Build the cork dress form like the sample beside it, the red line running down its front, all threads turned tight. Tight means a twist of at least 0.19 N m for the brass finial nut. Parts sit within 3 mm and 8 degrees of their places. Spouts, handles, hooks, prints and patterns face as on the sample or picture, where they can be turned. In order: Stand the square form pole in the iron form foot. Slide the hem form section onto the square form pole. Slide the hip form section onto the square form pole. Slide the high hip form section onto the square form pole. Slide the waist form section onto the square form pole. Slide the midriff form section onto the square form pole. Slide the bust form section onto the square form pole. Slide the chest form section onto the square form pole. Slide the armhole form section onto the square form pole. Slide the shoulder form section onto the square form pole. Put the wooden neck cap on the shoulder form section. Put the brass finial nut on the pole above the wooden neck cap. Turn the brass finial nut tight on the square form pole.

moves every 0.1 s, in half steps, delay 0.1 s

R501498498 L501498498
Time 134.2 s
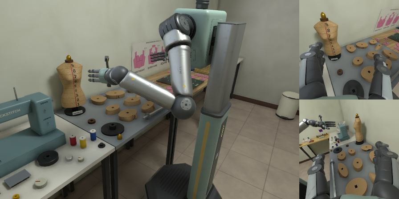C524 R519585630422516440441511580126t500425645i523574647m500574647r477574647e638575629 L441585510461527588592507539126t500576645i523426647m500426647r477426647e537587427

L506504502498504499500t500496500i500504500m500504500r500504500
L512510509494508498500t500492500i500508500m500508500r500508500
L518518520489512496500t500490500i500510500m500510500r500510500
L526524527483518493500t500490500i500510500m500510500r500510500
L532530534480524492500t500491500i500510500m500510500r500510500
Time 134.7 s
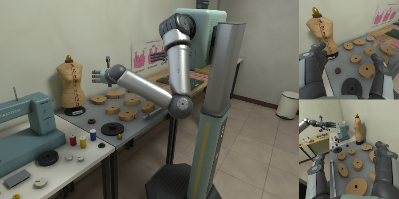C524 R519585630422516440441511580126t500425645i523574647m500574647r477574647e638575629 L444588514468534589595507531113t500567645i523436647m500436647r477436647e534586425

L534534539477526493500t500493500i500510500m500510500r500510500
L536536540476528495500t500494500i500511500m500511500r500511500
L538536541475528497500t500494500i500511500m500511500r500511500e418460474
L538538541475528497500t500493500i500511500m500511500r500511500e409452474
L539538542475528499500t500492499i500511500m500511500r500511500
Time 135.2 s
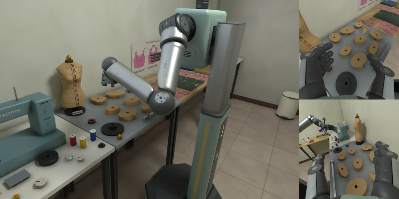C524 R519585630422516440441511580126t500425645i523574647m500574647r477574647e638575629 L454598525493555583600506505087t500557646i523452647m500452647r477452647e515580419

L538536541477528499500t500491499i500511500m500511500r500511500
L537536543476528501500t500491500i500512500m500512500r500512500e402474523
L537538543475528503500t500490500i500512500m500512500r500512500e398466528
L538536541474528505500t500490500i500512500m500512500r500512500e403474543
L538536539476528506500t500490500i500507500m500507500r500507500e412486560
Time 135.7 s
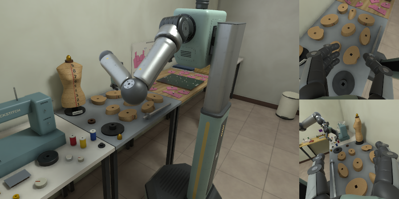C524 R519585630422516440441511580126t500425645i523574647m500574647r477574647e638575629 L464610537512573568597505478058t500545645i523469647m500469647r477469647e489571422

L539538542476528506500t500490500i500505500m500505500r500505500e419496573
L541538542476528506500t500489500i500504500m500504500r500504500e427504585
L541536542477528508500t500488500e434506594
L541536542478528511500t500498500e443506600
L541536544478530513500t500491497i500506498m500506498r500506498e446502608
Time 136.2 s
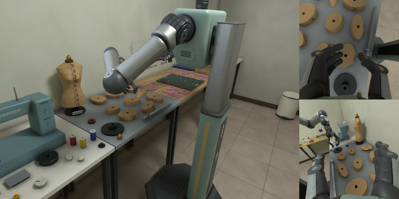C524 R519585630422516440441511580126t500425645i523574647m500574647r477574647e638575629 L474621548521586545588503453035t500530645i523477647m500477647r477477647e468570442

L541538542478530513500t500497500i500501500m500501500r500501500e452494610
L539538542480528513500t500497500e456484610
L538536539481526514500t500492498i500503499m500503499r500503499e461476609
L534532533484524513500t500499500i500499500m500499500r500499500e471474600
L528524526487520512500t500498500i500499500m500499500r500499500e484482584
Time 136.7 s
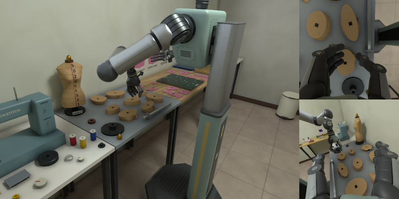C524 R519585630422516440441511580126t500425645i523574647m500574647r477574647e638575628 L484631559519596522572502431026t500524644i523480646m500480646r477480646e455567471

L521518517492514510500t500501501i500497501m500497501r500497501e492486564
L512510507496508505500e497492535
hold
L501500498
L501500498500500500500
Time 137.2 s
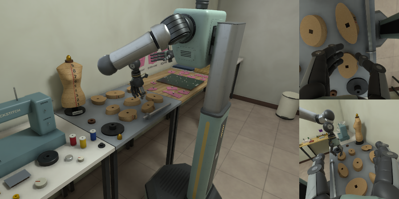C524 R519585630422516440441511580126t500425645i523574647m500574647r477574647e638575628 L488635563515598515565501424029t500524645i523478647m500478647r477478647e453564485

hold
hold
hold
L501498496
R501498496 L502496494
hold
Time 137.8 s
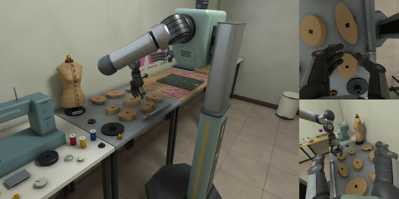C524 R519585630422516440441511580126t500425645i523574647m500574647r477574647e638575628 L488635563515598515565501424029t500524645i523478647m500478647r477478647e453564485

hold
hold
B498498504
B493493514
B486486528
